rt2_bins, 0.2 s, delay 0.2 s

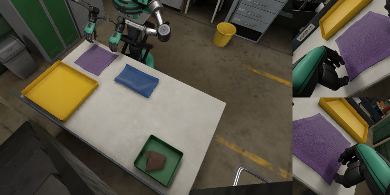R 409 -112 82, 7 0 -100, 99 14 7, 32, tips 15 23 124, 21 70 125, 4 70 125, -13 71 121, -27 73 109. L 393 92 83, 6 0 -100, -100 5 -6, 32, tips 15 -23 124, 21 -70 126, 4 -70 125, -13 -71 122, -28 -73 109. Base. Camera 1132 835 1044, -43 -25 -86, -52 85 1

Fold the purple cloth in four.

0 124 129 112 128 127 120 170 128 128 128 128 128 128 128 128 128 128 128 128 128 128 128 131 128 111 128 127 119 168 128 128 128 128 128 128 128 128 128 128 128 128 128 128 128 128 128 128
